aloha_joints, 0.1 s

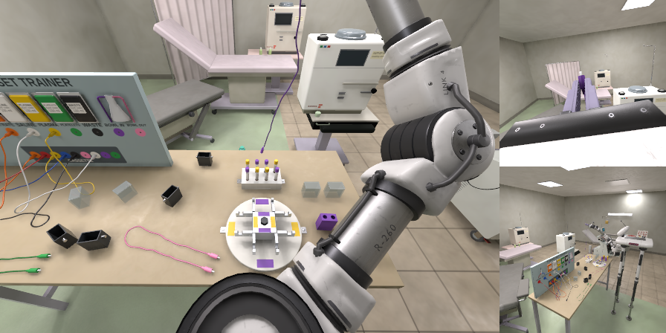R joints 55 112 -53 73 -126 35 30, 916 -134 758, 97 5 24, 3 -99 11, 10. Torso joints 684. Base. Head 0 45. Camera 251 0 628, 71 0 -71, 0 -100 0
[0.963, 1.947, -0.924, 1.274, -2.197, 0.615, 0.531, 0.09, 0.684, 0.000, 0.000, 0.000, 0.001, 0.786]

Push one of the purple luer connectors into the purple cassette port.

[0.874, 1.994, -0.864, 1.116, -2.299, 0.567, 0.605, 0.00, 0.684, 0.000, 0.000, 0.000, 0.003, 0.786]
